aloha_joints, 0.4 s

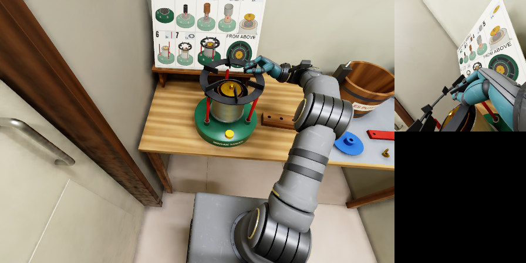R joints 18 51 -1 67 -92 -105 145, 537 49 971, -53 85 -2, 84 52 14, 0, tips 13 33 104, 18 43 106, 6 43 104. Torso joints 405. Base. Head 6 56. Camera 11 166 1364, 55 6 -83, 10 -99 0
[0.311, 0.897, -0.026, 1.161, -1.605, -1.827, 2.537, 0.00, 0.013, 0.033, 0.104, 0.018, 0.043, 0.106, 0.006, 0.043, 0.104, 0.405, 0.000, 0.000, 0.000, 0.103, 0.983]

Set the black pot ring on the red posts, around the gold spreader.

[0.314, 0.923, -0.031, 1.160, -1.605, -1.823, 2.562, 0.00, 0.021, 0.075, 0.072, 0.014, 0.011, 0.084, 0.004, 0.031, 0.097, 0.405, 0.000, 0.000, -0.001, 0.104, 0.983]
